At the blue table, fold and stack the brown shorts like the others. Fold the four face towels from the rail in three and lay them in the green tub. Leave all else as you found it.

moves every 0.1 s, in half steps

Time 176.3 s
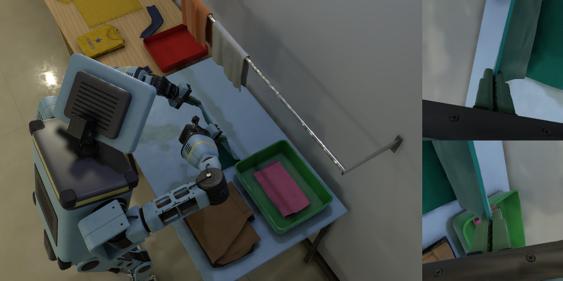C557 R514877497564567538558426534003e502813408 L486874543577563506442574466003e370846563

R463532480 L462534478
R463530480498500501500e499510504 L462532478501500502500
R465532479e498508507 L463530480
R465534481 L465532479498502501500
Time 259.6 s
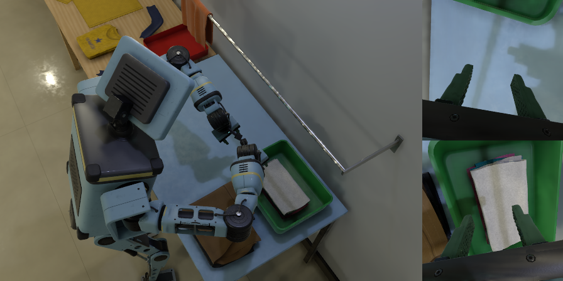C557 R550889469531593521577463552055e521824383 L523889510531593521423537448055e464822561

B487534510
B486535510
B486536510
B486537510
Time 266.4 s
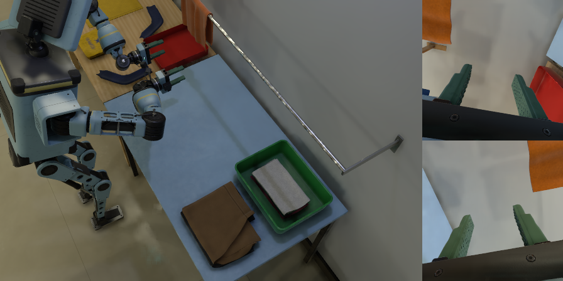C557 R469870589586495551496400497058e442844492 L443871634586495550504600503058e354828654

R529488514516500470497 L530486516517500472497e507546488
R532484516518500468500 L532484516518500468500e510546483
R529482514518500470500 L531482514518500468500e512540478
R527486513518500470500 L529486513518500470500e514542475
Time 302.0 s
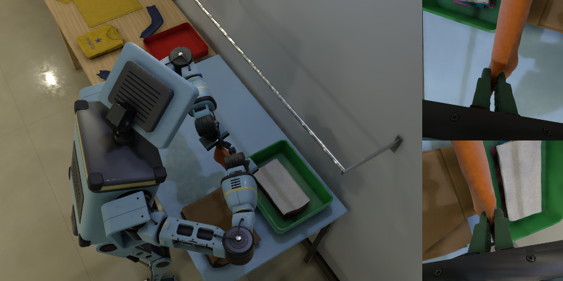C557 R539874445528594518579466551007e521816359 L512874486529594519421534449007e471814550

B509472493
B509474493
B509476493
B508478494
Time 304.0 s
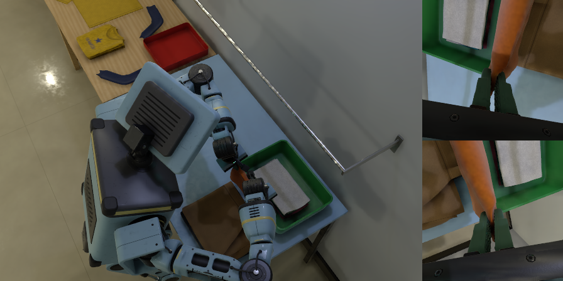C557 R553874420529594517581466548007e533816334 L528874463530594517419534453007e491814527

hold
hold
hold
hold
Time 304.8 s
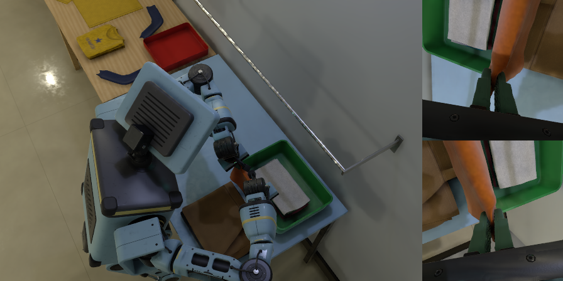C557 R557874422533592520580461547007e533816334 L532874465534592520420539454007e491814527

R559508539511500480500 L559508539511500480500
R559508539513500480500 L559506539511500480500
R559506537513502480500 L557506538511500480500
R559506537513502480500e507512525 L557506538511500480500e499500502
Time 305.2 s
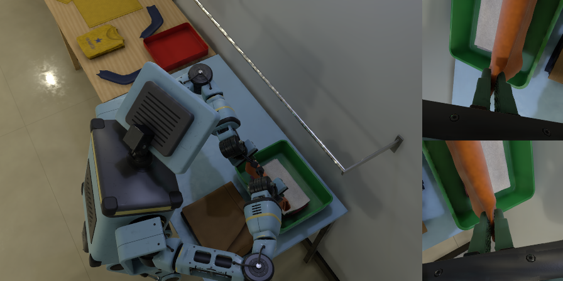C557 R570876431546585527573447542007e535820339 L545876473546584527427554457007e490815528

R559512537511500480500 L558512535511500482500e500502500
R558516535510500483500 L558516533508502485500e501508498
R560518535508500485500 L558518533508502485500
R558520533508500485500 L558520535508500485500
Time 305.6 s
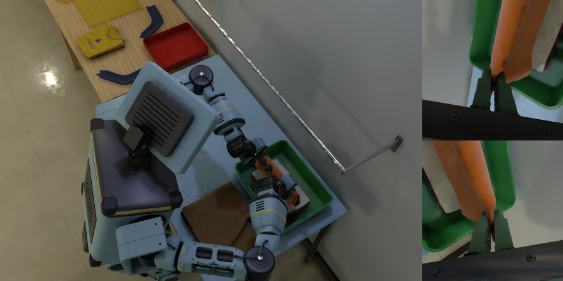C557 R583879439555577532566436539007e536824346 L558879481556576533434565462007e490817528

R558518533508500485500 L558520533508500485500
R559518533509500487500 L558518533507500488500
R560514535507500490500 L558514533505500490500
R560512535505500490500 L558512535504500491500e506510492
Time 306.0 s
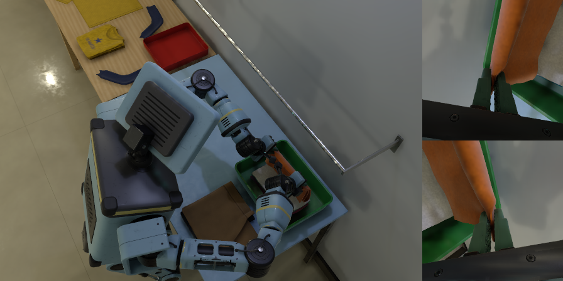C557 R596883447561570536561429535007e537829354 L571883489561570536440571464007e491821527

R560512535504500493500 L560510535504500493500e507508490
R558512533504500493500 L558512533505502494500e509512487
R543518525 L543520525503502495500e507516488
R525528516 L525528516
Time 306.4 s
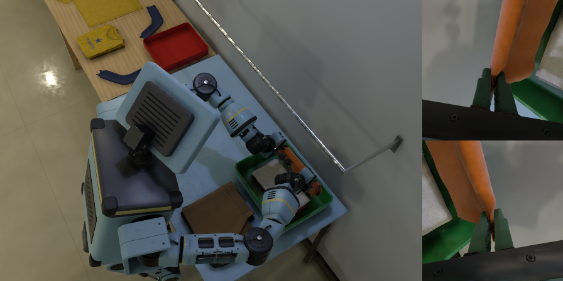C557 R606887453564567538558426534007e537833364 L582887496564567538442574467007e493824524

R502526501499500502500 L500526500498500501500
R482520489497500505500 L480520487497500505500
R474514483497500503500 L472516483497500505500
R470516484497500505500 L472518483495498506500
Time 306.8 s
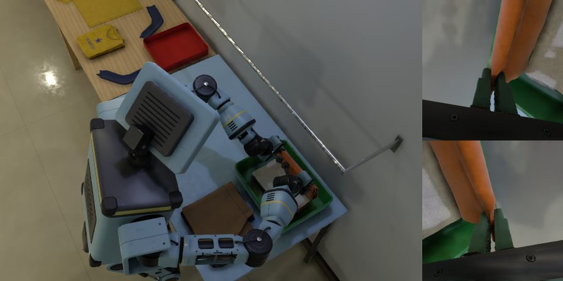C557 R603891451562570536560429536007e536835364 L578892493562570536440572465007e493826524

R468520482496500507500 L470520482494498508500
R465522481495500510500 L465522481495500510500
R465524479493500512500e502494485 L463524480495500512500
R465524479493500512500 L463524480493500512500
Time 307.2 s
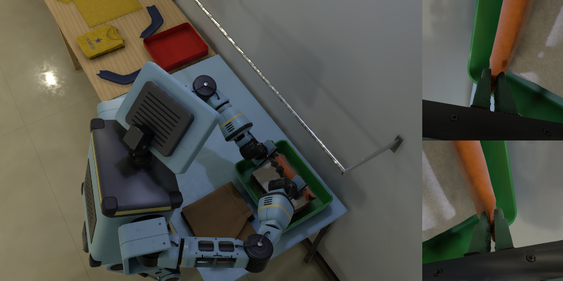C557 R595896446556576533566435539007e536835359 L570896489556576533435565462007e492828525

R472524483493500512500 L470524484493500512500
R478528488493500512500 L478526488493500512500e501502498
R483526490493500512500 L483526490493500512500
R483526490491500513500 L483524490493500512500
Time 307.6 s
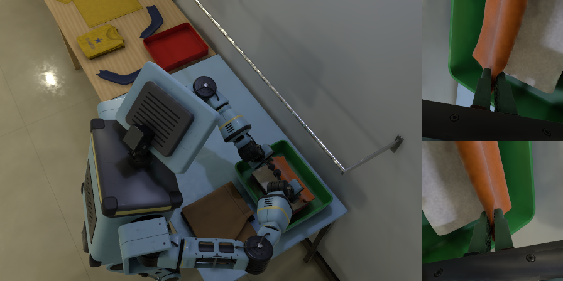C557 R590902444549582529571443542007e536836358 L565902486549582529429557458007e492829525

R483526490491500513500 L482526489491500513500
R480526489493500512500 L482528489491500513500
R478528488493500512500 L478530488493500512500
R477530486491500513500 L475530486493500512500
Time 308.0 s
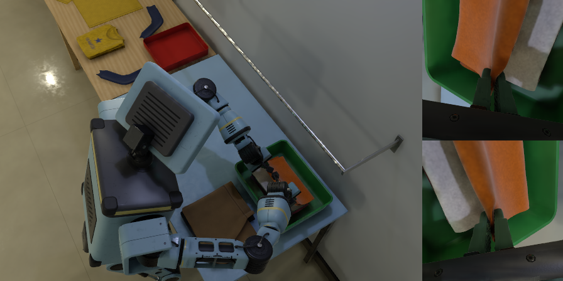C557 R586908441541588524576452545007e536837359 L561908483541588524424548455007e492832525

R475532486491500513500 L475530486493500512500
R475530486493500512500 L478528488493500512500
R485518492 L487516491
L495506497
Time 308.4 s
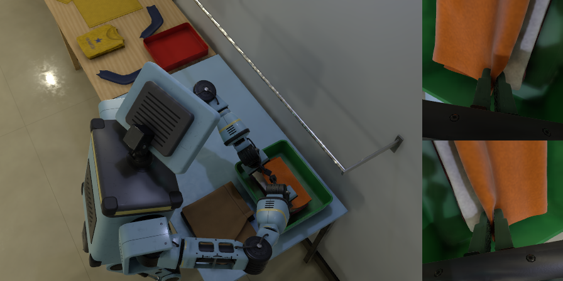C557 R582913439535591521578459547007e536839359 L557913481535591521421541454007e492835525

R499500498
hold
R500500500
hold
R500500500499500502500
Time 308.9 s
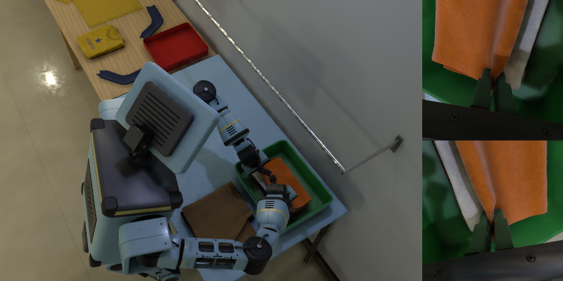C557 R582913439535591521578459547007e536839359 L557913481535591521421541454007e491835525

R497498497493500510500 L498498499495500510500
R494496495489502520519 L494496495489500520519
R496494499490500517500 L495494497489500518500
R498494501495500510500 L500494500493500510500
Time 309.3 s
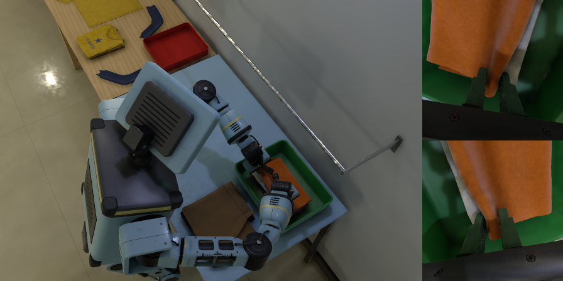C557 R581913438526595515582470548026e536838363 L556913480526595515418530452025e491835525

R501496502497500505500
R500496500 L500496500501500502500
R492492494495500506500 L490492495498500507500
R482484487493500512500e504482499 L480484487493500512500
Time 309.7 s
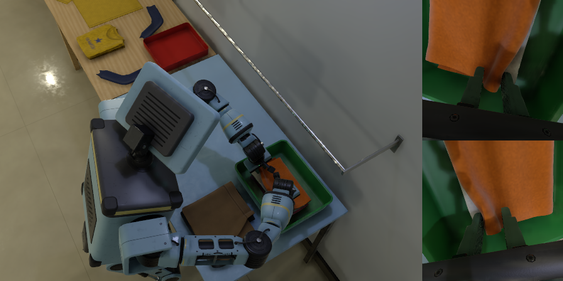C557 R581911438522597513583475549026e536838364 L556911480522597513417526451026e492835525

R473478487492500515503 L475480484492500515503
R472478483492500515508 L473478485492500515508
R477468486 L477466486e498476507
R480454489499500498506 L482452489499500498506
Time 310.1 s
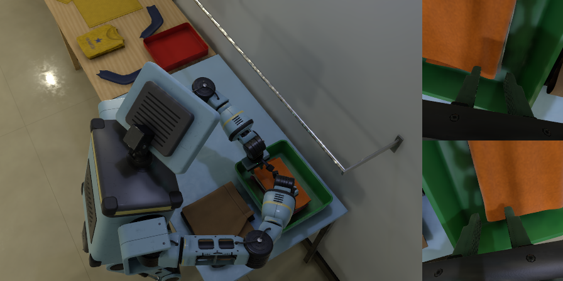C557 R575906435513599508585485550034e537833362 L550906477513599508415515450034e491832526

R483442490504500493500 L485444490504500493500
R483444490504500493507 L483446490506500492508
R492454494507500490500 L490454495507500490500
R500468500510500485508 L499466498508500485507
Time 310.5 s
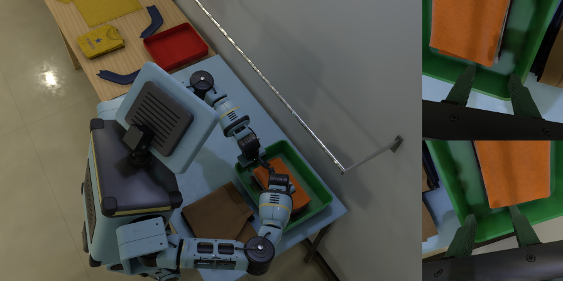C557 R572894433520597512584477549047e537827354 L547894475520597512416523451048e490825528

R502474501511500480500 L502474501511500482500
R503474503511500480500 L502476501511500480500
R502484501507500488500e499488484 L502484501507500488500
Le501490498
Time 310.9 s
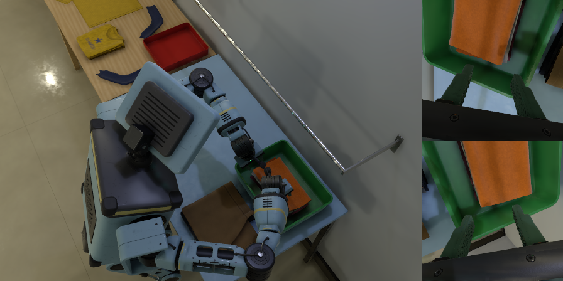C557 R572889433532593519580463547055e537825349 L547889475532593519420537453055e490822529

L500500500
hold
L498502501500500500500
L500500500
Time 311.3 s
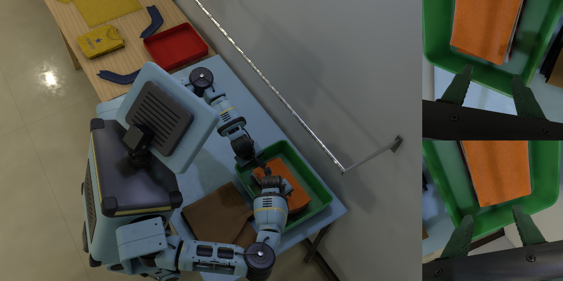C557 R572889433532593519580463547055e537824349 L547889475532593519420537453055e490821529

R494490495501500502510 L493492498500500500510
R480470481497500505500 L473472493497500505500
R466452470496500507520 L456452492496500507515
R461446467496500507500 L449446490496500507500
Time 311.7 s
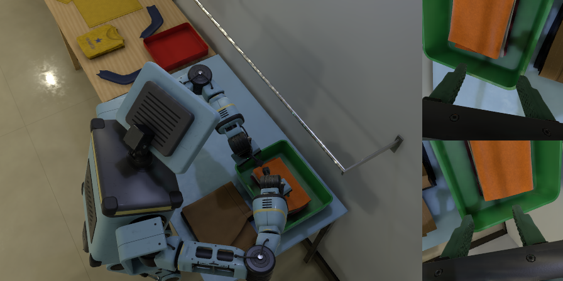C557 R568883429529594518581466548055e536821345 L542883474530594517419534453075e488818531

R461448467496500507530 L447448488496500509510
R464448469494500508500 L449448490495498510500
R462452469494500508514 L451450489494498508508
R458456471495500510500 L449456490496500507500e487472512
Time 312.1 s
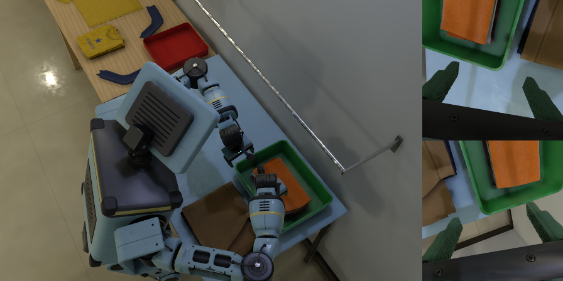C557 R560872422524596514583472549094e534815338 L531872472524596514417528451093e485812534

R458460469495500510508 L447460490496500509508e488472510
R458462469496500507500e489472476 L445462489496500509500e488476510
R458462471496500507509 L445462489495500510509
R456462471495500510500 L445462491495500510500
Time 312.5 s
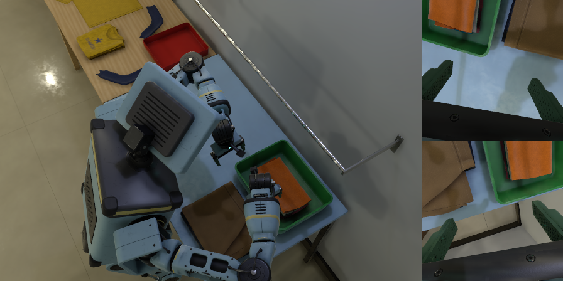C557 R550863415518598511584478550110e532810333 L519863469518598510416521451110e482807536

R464470475496500507500 L454468493496500507500
R482484487 L477484494
R495496497499500502500
hold
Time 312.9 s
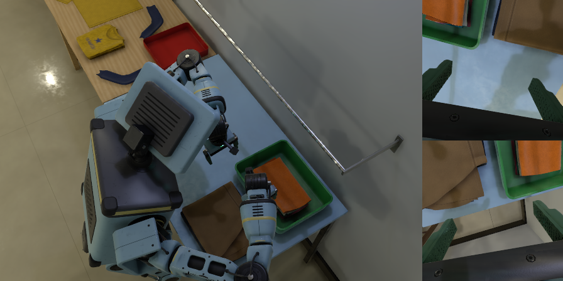C557 R545859412515598509585482550110e531808330 L512859468515598509415518450110e481805537

L501500502
hold
hold
hold
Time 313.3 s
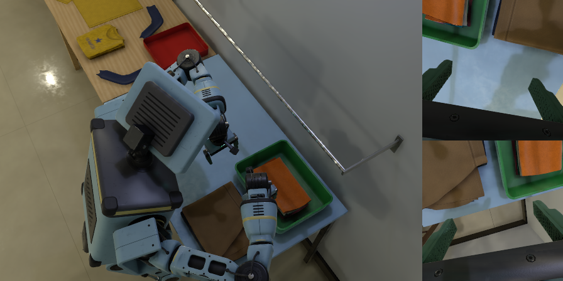C557 R545859412515599509585483550110e531808330 L512859468515598509415517450110e481805537

L500500500
hold
hold
hold
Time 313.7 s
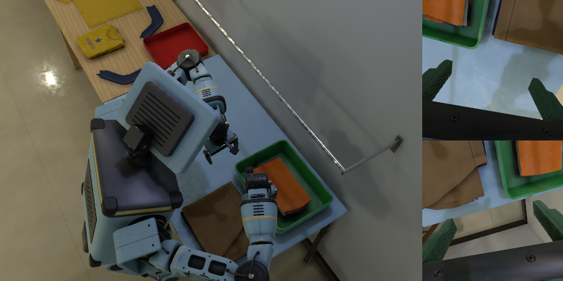C557 R545859412515599509585483550110e531808330 L512859468515598509415517450110e481805537

hold
hold
hold
hold
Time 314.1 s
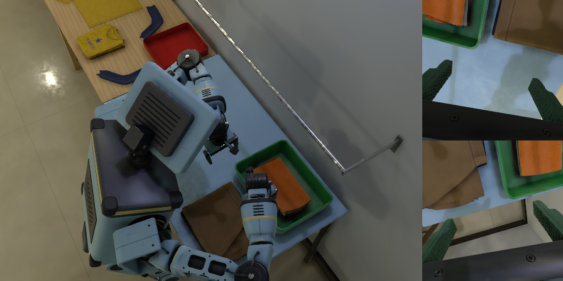C557 R545859412515599509585483550110e531808330 L512859468515598509415517450110e481805537

done
